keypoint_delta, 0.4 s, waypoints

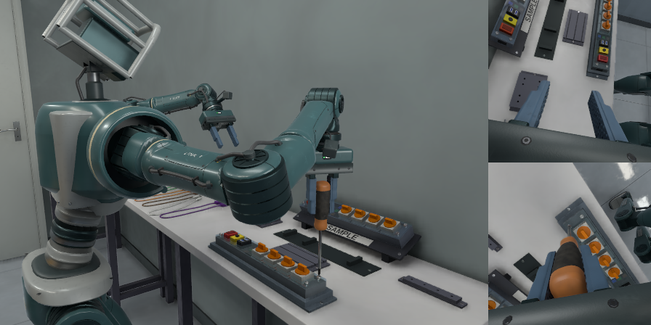R 154 235 748, -1 100 -1, -98 -1 -18, 29. L -55 167 1231, 37 75 -55, -83 0 -56, 50. Base. Camera 1288, 0 18 98, 100 1 0

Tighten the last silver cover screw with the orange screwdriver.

R501496500463499508538499491 L500500500 B500500500
